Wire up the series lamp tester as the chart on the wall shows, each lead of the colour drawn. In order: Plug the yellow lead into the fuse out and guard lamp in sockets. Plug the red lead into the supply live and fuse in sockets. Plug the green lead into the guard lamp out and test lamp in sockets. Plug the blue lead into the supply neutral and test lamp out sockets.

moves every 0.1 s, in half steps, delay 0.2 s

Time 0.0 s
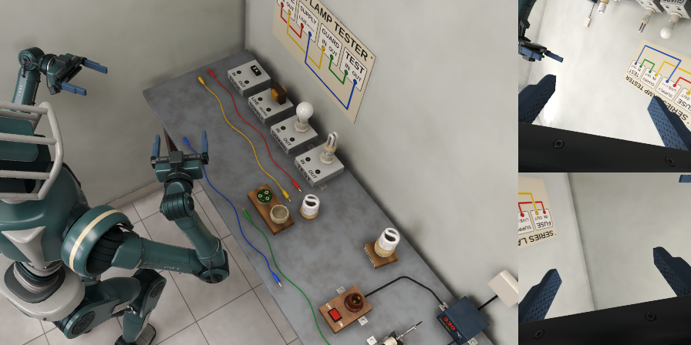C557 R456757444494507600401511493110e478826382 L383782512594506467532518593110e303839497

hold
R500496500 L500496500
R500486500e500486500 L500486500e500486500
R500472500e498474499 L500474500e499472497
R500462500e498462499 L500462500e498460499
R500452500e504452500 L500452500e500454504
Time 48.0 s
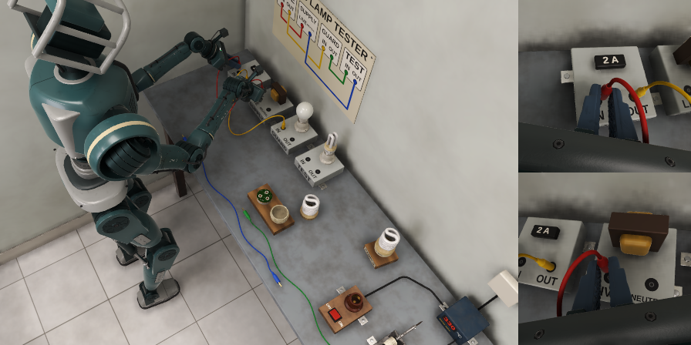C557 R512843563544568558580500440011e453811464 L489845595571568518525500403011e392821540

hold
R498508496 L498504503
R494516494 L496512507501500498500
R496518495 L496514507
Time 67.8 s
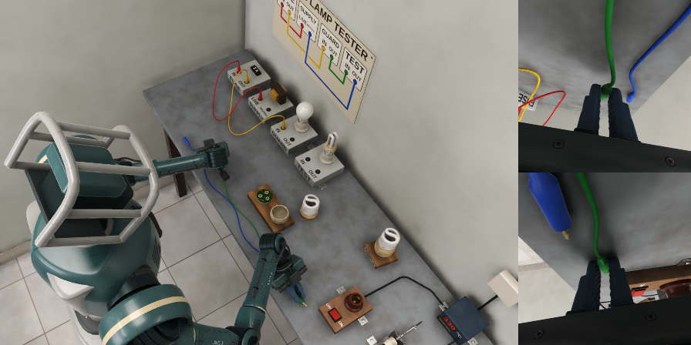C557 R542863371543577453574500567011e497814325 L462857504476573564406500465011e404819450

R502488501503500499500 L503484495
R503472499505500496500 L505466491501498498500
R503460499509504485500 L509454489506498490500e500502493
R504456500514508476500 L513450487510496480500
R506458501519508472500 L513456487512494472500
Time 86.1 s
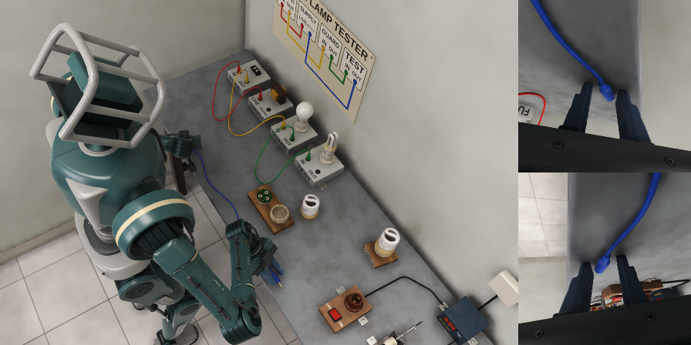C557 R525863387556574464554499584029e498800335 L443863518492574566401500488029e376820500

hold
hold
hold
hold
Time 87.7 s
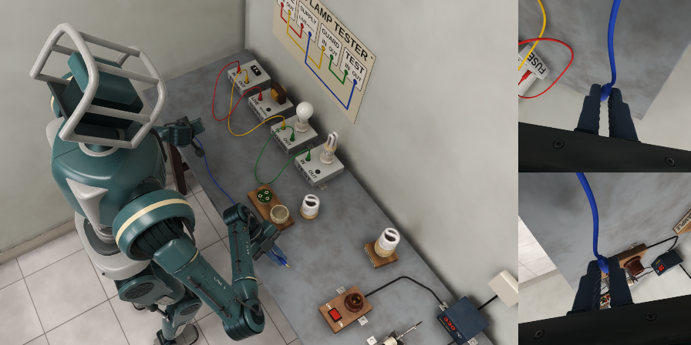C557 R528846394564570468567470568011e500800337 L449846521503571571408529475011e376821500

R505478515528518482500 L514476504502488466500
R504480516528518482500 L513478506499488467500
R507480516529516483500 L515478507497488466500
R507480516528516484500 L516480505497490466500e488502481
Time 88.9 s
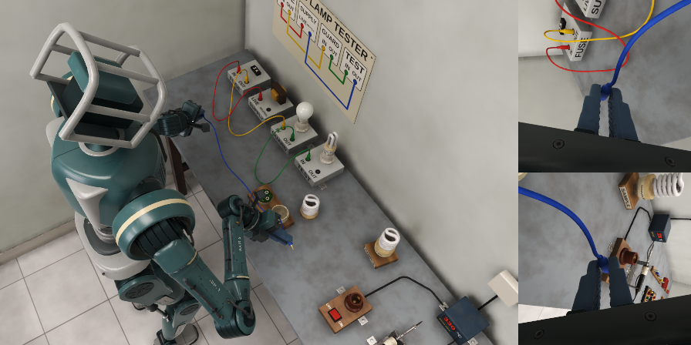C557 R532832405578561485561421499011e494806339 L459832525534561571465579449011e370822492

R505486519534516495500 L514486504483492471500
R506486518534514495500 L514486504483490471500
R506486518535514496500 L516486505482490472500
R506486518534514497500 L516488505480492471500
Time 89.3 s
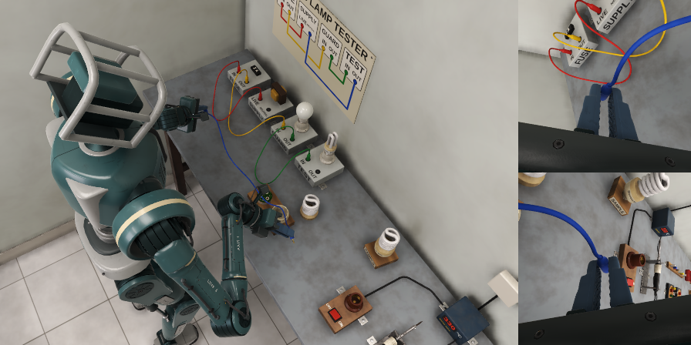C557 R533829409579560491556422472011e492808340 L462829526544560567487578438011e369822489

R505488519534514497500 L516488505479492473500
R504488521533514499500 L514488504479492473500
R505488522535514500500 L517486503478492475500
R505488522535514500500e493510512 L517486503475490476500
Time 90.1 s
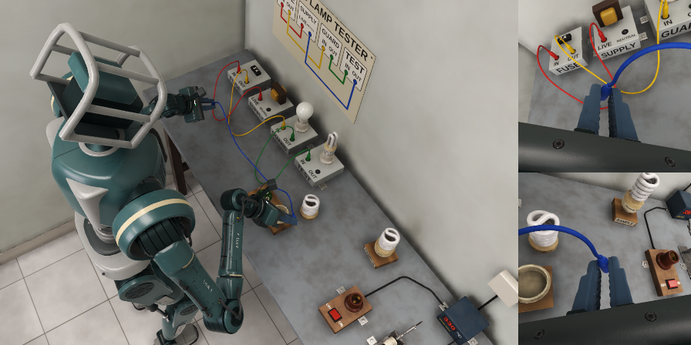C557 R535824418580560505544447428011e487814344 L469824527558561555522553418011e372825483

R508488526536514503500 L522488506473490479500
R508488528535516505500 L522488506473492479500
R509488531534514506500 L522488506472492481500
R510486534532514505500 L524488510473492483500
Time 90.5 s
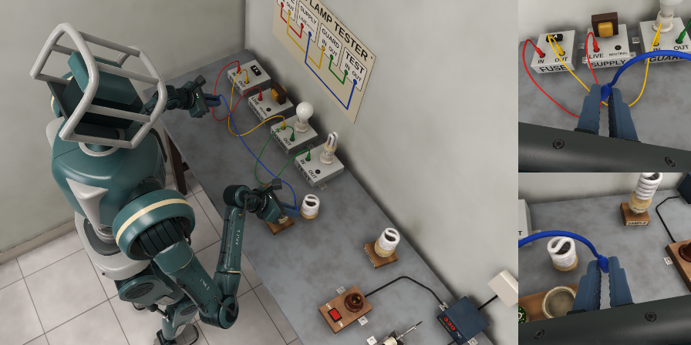C557 R537820424579560512535472411011e484817348 L474821529565560546537527411011e378826481

R508488533530512504500 L525488508476492486500
R507492527523510505500 L521490508481494489500
R505494522514506504500 L515492507485496493500
R502496513508502502500 L508498502
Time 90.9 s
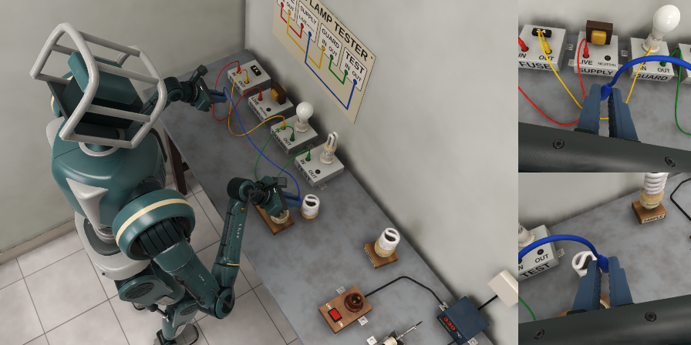C557 R539818431578560518526495404011e481821356 L479818530570560538545505411011e385827480

R501498503
hold
R500500500
hold
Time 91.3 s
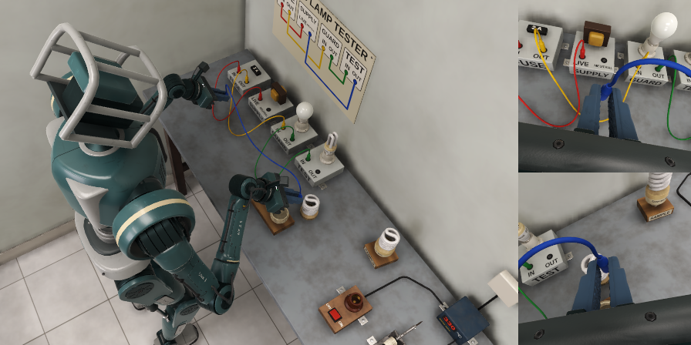C557 R539817433577560520524501403011e480821359 L480818531571560536546500411011e389827481

hold
hold
hold
hold
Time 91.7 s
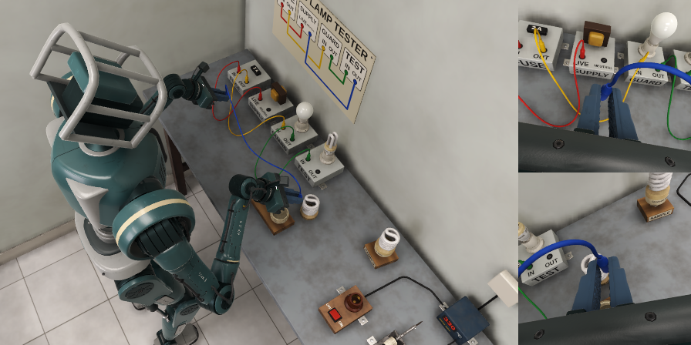C557 R539817433577560520525501403011e480821359 L480818531571560536546500411011e389827481

hold
R503504514 L514498508
R508508533e511498528 L530494516
R515514556e515498549 L554494526
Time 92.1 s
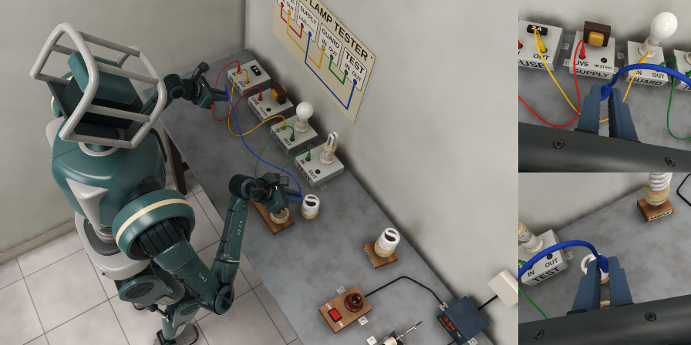C557 R539817434577560520525501403011e480821359 L481818531571560536546500411011e389827481

R521520573e515498565 L573496535
R527526587e514496574 L585500542
R530532590500500500500e514490577 L588506544
R532536590501500503500 L586522543501500503500
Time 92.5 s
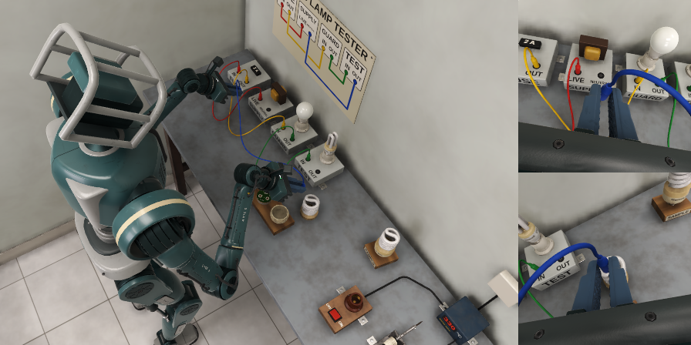C557 R543821447577560520524500403011e483821369 L494817538571561536546500411011e399826486

R536540587499500506500 L582538538500500504500
R538546584498498508500 L569560532498500508500
R540552578499498509500 L553578528497500510500
R540558566499498509500 L535586516496502507500
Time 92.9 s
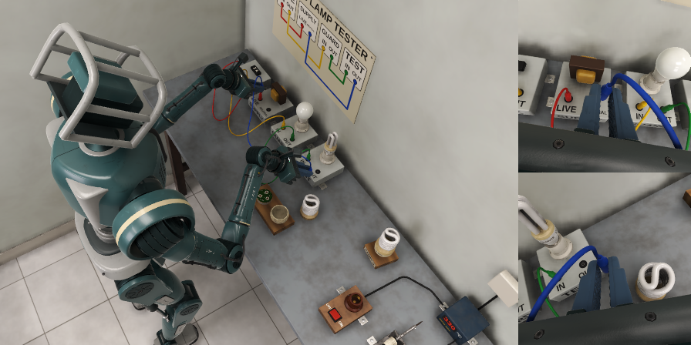C557 R551829466576562518524500403011e486818386 L512823547569563536546500411011e414821493

R536558552499500506500 L517586506498502503500
R526548534 L506568501
R517536518 L500546500
R510520506 L498522499
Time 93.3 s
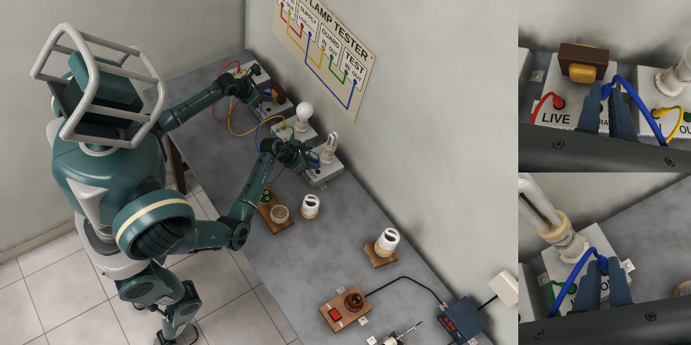C557 R559841480573566517524499403011e489812401 L518841550566567534546500411011e419819495

hold
hold
hold
R498506499501500503500 L495508497499500502500
R498512499 L493514496
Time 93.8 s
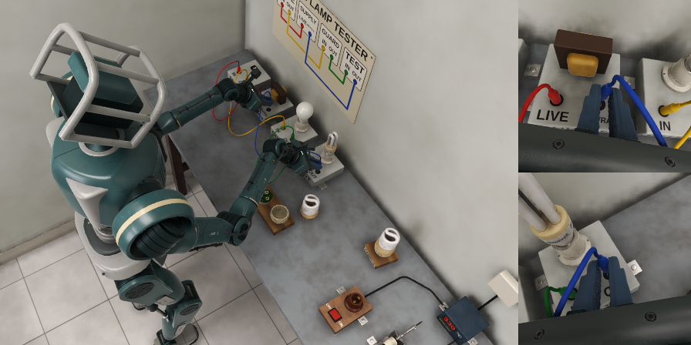C557 R561845482573566518524500403011e489810404 L518845550567566534546500411011e418819494

R500514500 L495516497
R500514500 L498514499
R500514500 L500516500499500502500
R500516500499500502500 L500516500
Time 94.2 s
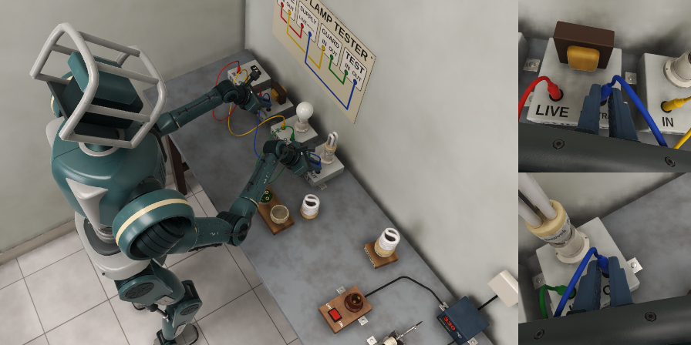C557 R561847481572567518524500403011e489810404 L517848550566567534546500411011e418820493

L498514499
L498510499
R498506499
hold
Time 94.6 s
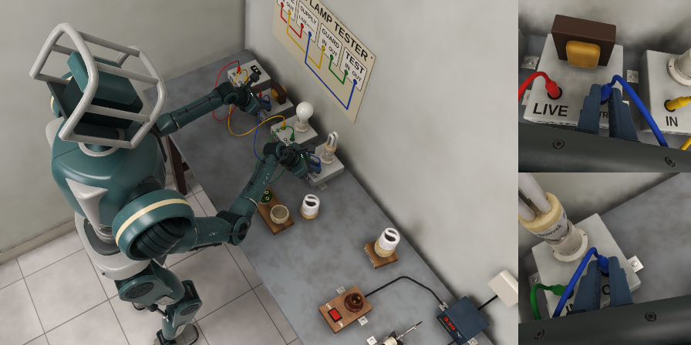C557 R561849482572567518524500403011e489810404 L517850550566567534546500411011e418820493

R499508497 L498512499
R498516496 L497522498497500505500
R497526493495500504500 L495534497496500507500
R497532493 L495538497496500507500
R496538491494502506500 L493546496497500510500
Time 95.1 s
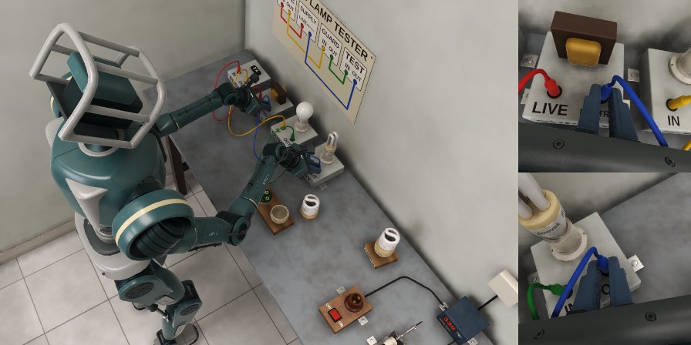C557 R561850482572567518525500403011e489810404 L517851550566567534546500411011e418820493

R495538490495502509500 L491552495494500513500
R496536488494502510500 L490552494
L490546494
L490542494
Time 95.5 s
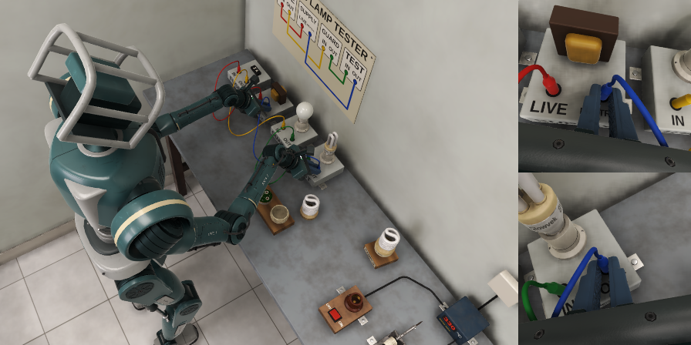C557 R561851481572567518525500403011e488810405 L517853550566567534546500411011e418820493

R498524492496502507500 L493530496495500509500
R499514495497502505500 L497516498497500505500
R499504497501500503500 L498504499499500502500
R500496500 L500496500500500500500
R501496503500500500500 L501494498
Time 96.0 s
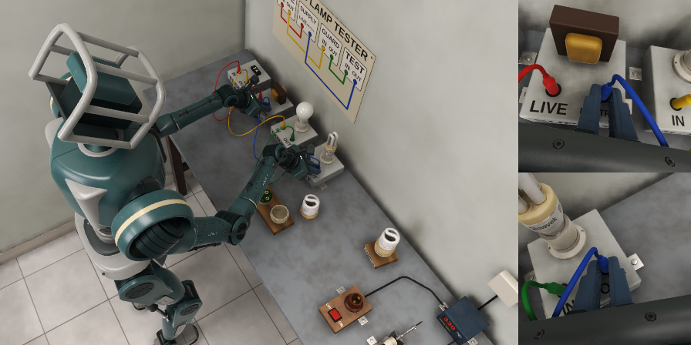C557 R561851481572567518525500403011e488810404 L517853550566567534546500411011e418820493

hold
hold
L500500500500500500500
hold
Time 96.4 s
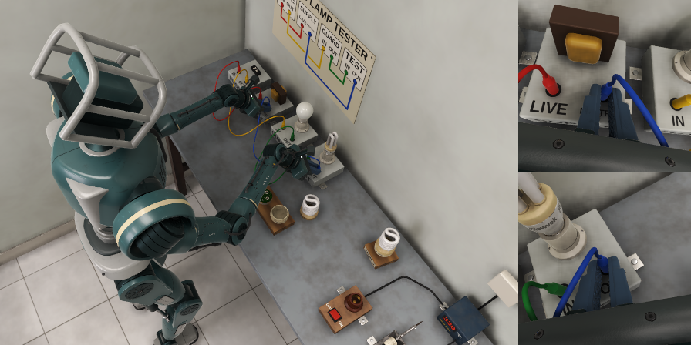C557 R561851481572567518525500403011e488810404 L517853550566567534546500411011e418820493

hold
hold
R500496500503500499521 L500500500500500500521
hold
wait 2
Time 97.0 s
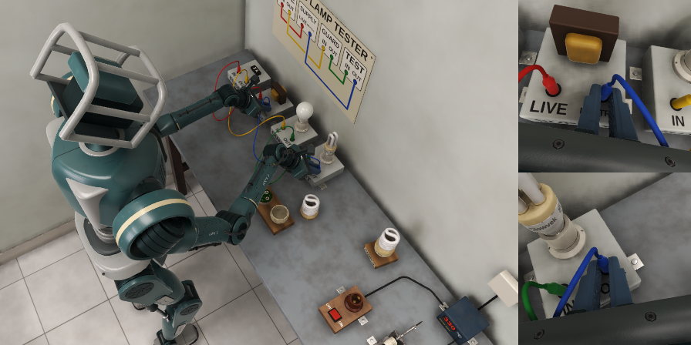C557 R561851481572567518525500403011e488810404 L517853550565567534546500411013e418820493

R500502500
hold
L498500499
R490492497 L491490495501500498500
R480482495 L482476491
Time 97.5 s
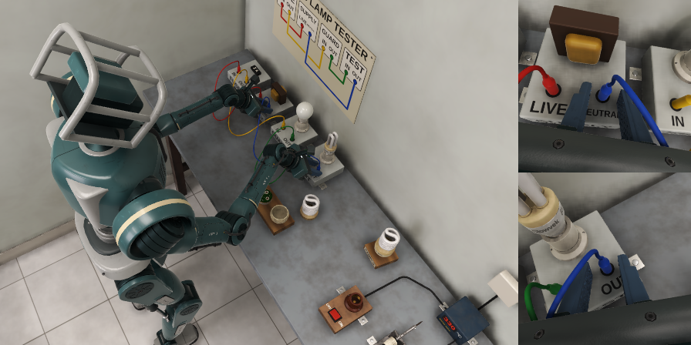C557 R561851482572567519525501403032e488810404 L517853550565567534546500411032e418820493

R461464491 L464460483
R446446486 L450446474498500499500
R436436482 L439436470
R433432483498500499500 L436432471
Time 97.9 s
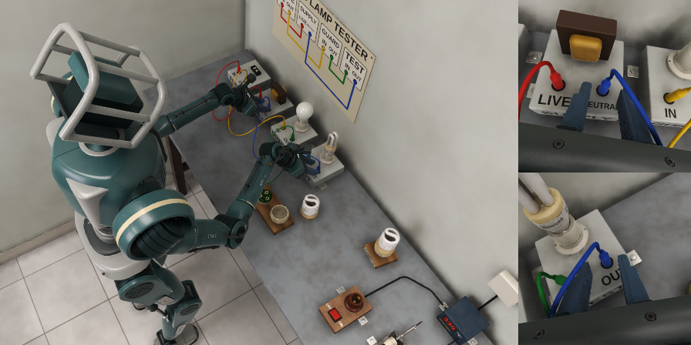C557 R558848481572567519525501403032e486813401 L514849548566567535546501411032e414822491

R433432483 L439432470
R438434483 L442436472
R452448487e493504500 L455448478
R467464492 L469466486
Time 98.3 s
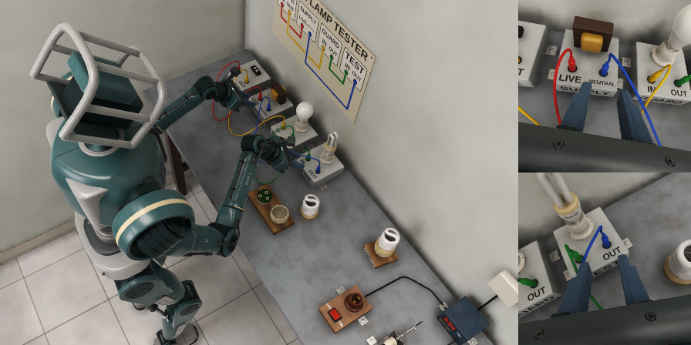C557 R544834477572567519525501403032e481817398 L502835542566567534546500411032e404825489

R485482498 L484484492
R496494500
L500498500
hold
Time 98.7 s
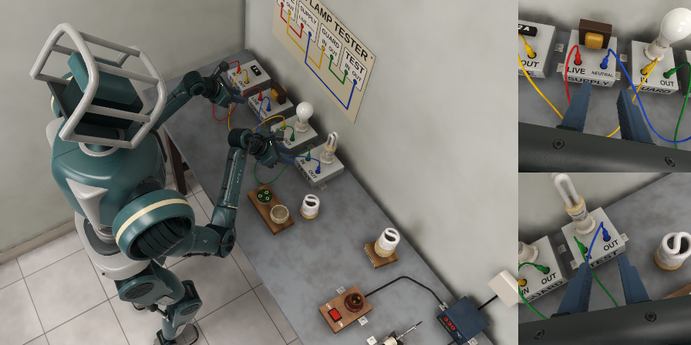C557 R534823475572567519525501403032e480818398 L493825537566567534546500411032e400826488

hold
hold
hold
hold
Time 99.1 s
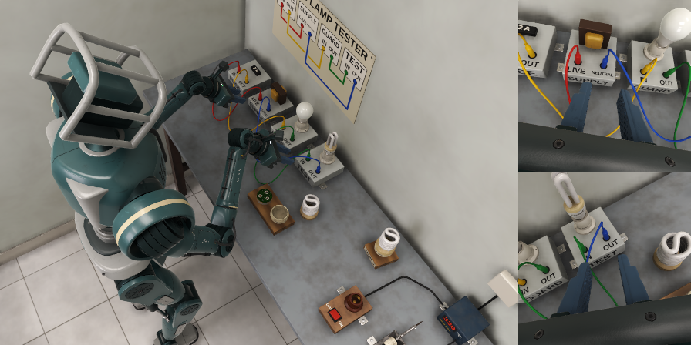C557 R534823475572567519525500403032e480818398 L493824537566567534546500411032e400826488

hold
hold
hold
hold
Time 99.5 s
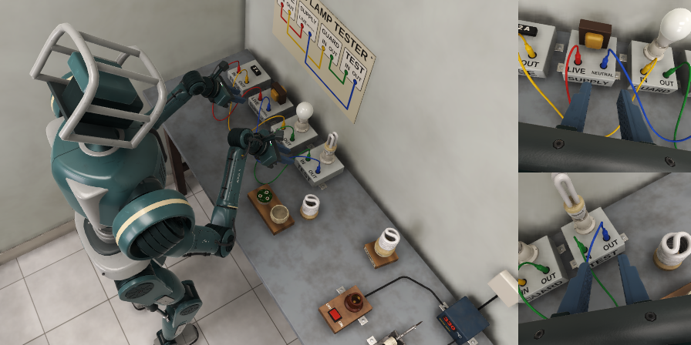C557 R534823475572567519525500403032e480818398 L493824537566567534546500411032e400826488

done
